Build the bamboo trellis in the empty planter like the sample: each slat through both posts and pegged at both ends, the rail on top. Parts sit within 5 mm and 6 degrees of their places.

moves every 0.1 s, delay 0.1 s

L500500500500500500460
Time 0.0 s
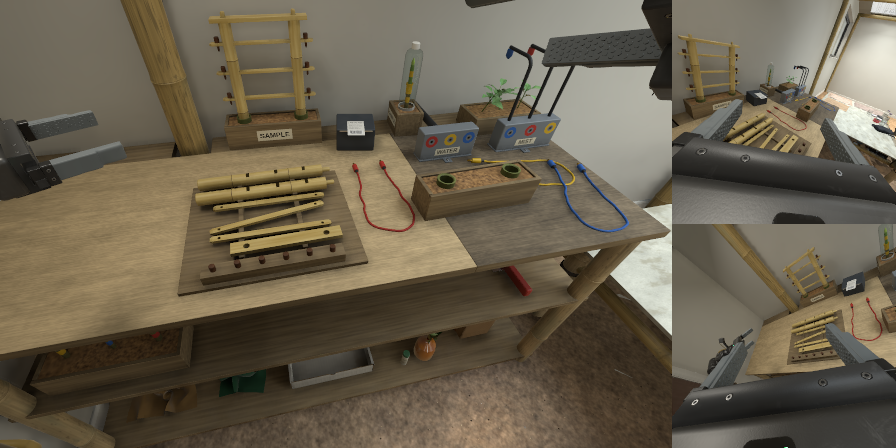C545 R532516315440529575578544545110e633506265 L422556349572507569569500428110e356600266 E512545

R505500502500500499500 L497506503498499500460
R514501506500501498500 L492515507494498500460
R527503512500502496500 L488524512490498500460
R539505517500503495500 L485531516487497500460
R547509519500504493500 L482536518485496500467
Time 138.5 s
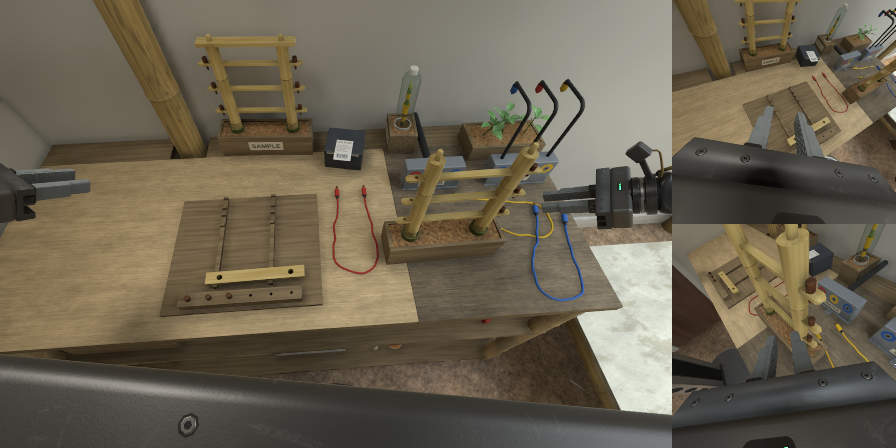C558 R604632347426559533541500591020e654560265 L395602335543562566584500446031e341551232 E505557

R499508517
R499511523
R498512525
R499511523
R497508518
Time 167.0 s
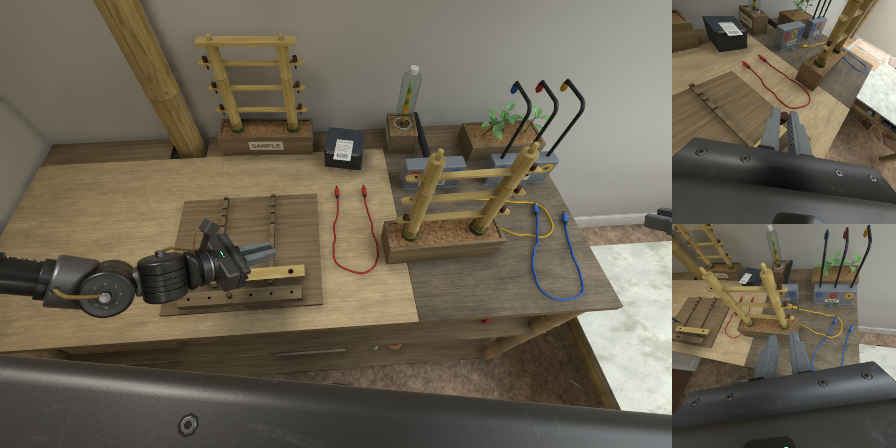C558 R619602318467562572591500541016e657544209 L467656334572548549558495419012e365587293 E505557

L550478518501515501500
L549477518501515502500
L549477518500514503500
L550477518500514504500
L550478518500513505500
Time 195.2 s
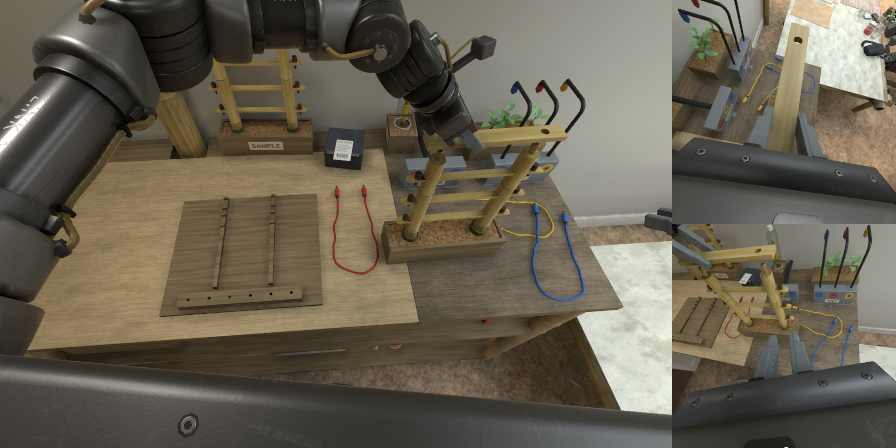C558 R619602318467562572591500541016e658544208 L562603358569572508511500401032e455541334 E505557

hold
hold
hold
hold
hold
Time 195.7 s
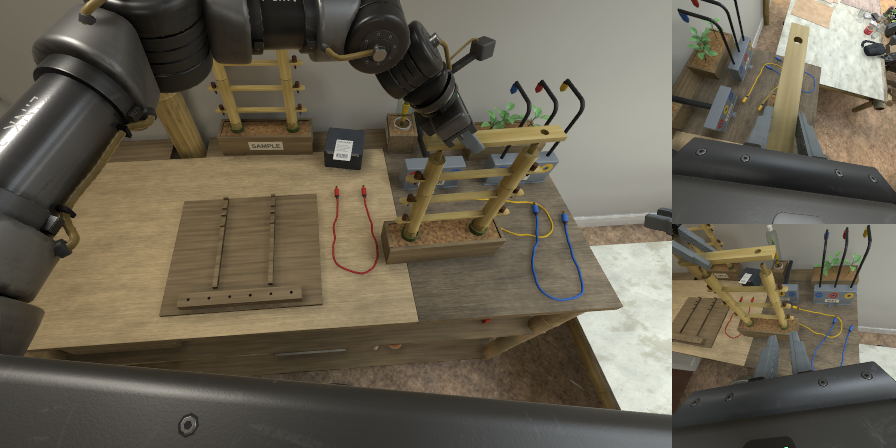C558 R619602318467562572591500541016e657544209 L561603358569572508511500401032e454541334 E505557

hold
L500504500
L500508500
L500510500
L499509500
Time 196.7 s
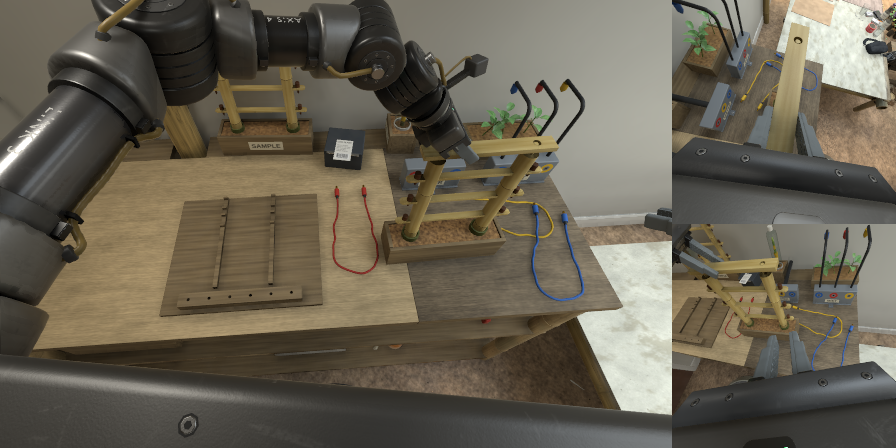C558 R619602318467562572591500541016e657544209 L561609358569572508511500401032e455545334 E505557

L499510499
hold
L500502500
hold
hold
L500501500499500500517
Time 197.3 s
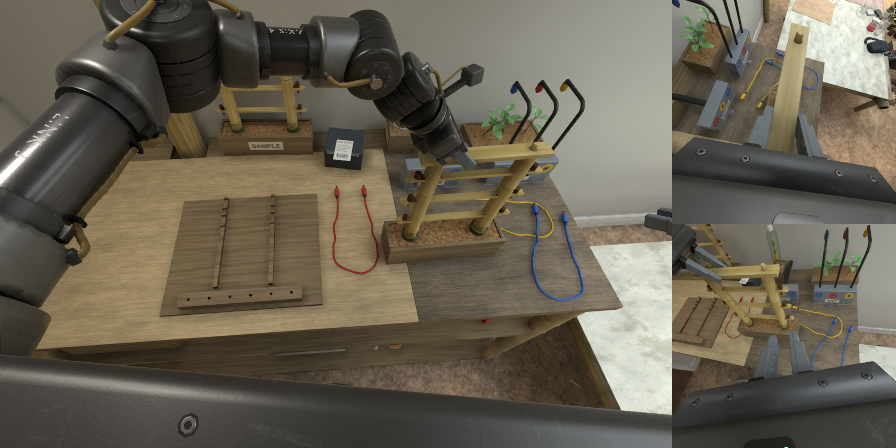C558 R619602318467562572591500541016e657544209 L561612358569572508511500401032e455548334 E505557

hold
L500501500500500500500
hold
L499498499
L494494499
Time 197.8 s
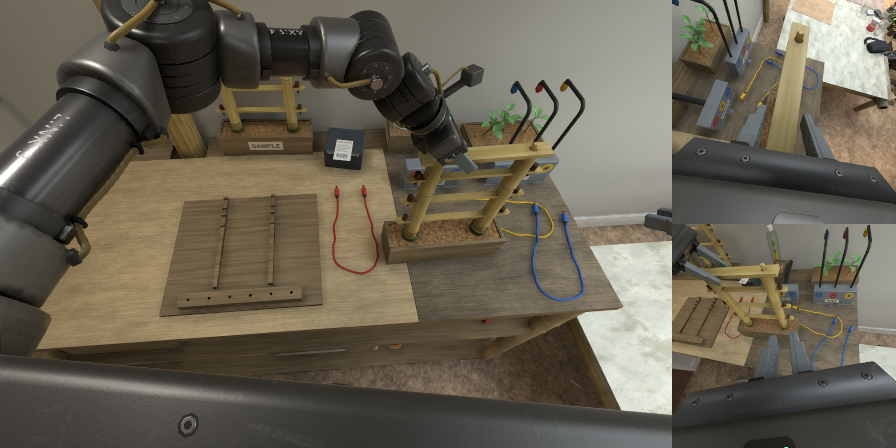C558 R619602318467562572591500541016e657544209 L561613358569572508511500401049e455548334 E505557

L488488499
L481480499
L475474497e475477502
L470470497e469476502
L470469496e469476500
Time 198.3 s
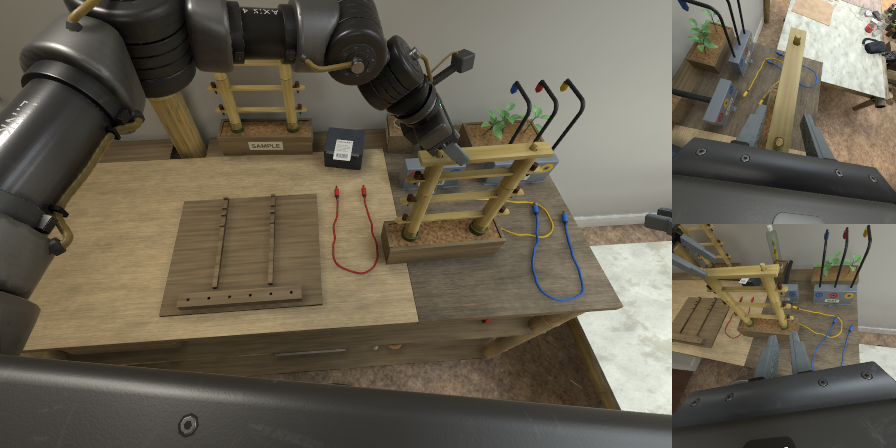C558 R619602318467562572591500541016e657544209 L554605357569572508511500401049e447542335 E505557

L474472497e472480499
L478479497
L484483499
L489489500
L495494500
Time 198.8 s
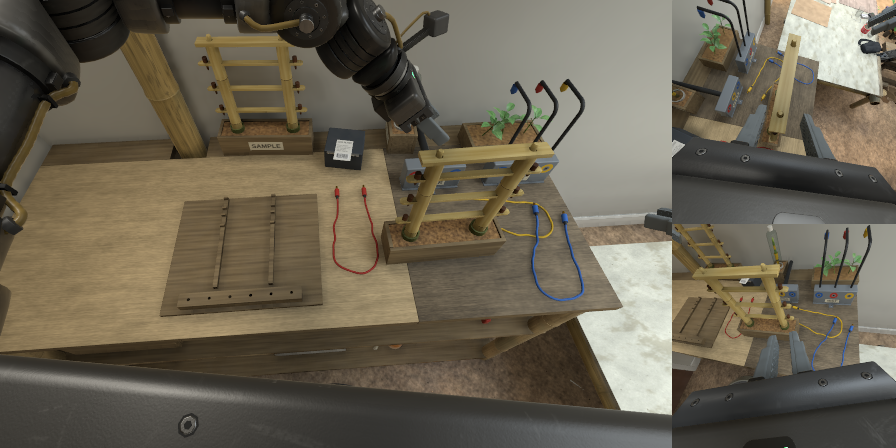C558 R619602318467562572591500541016e657544209 L542593356569572508511500401049e434533335 E505557

hold
hold
hold
hold
hold
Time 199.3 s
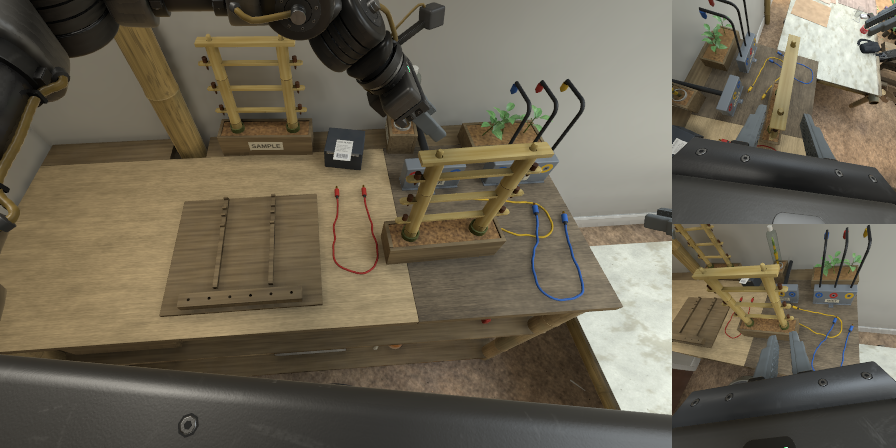C558 R619602318467562572591500541016e657544209 L541591356569572508511500401049e433532334 E505557

hold
hold
hold
hold
hold
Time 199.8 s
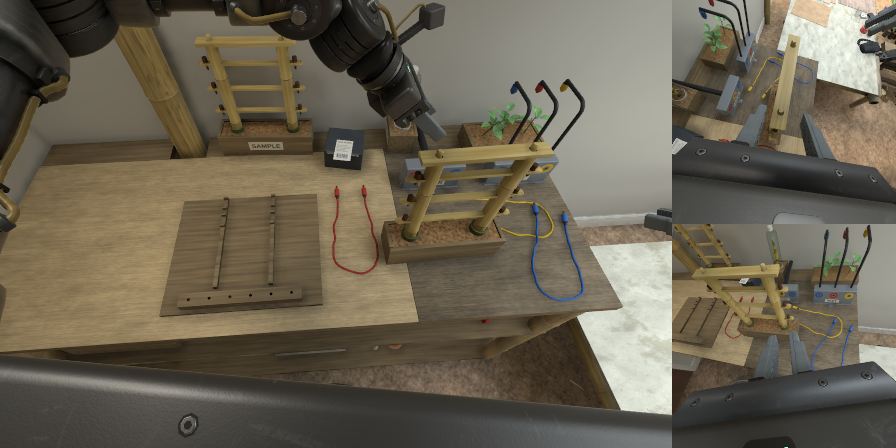C558 R619602318467562572591500541016e657544209 L541591356569572508511500401049e433532334 E505557

done
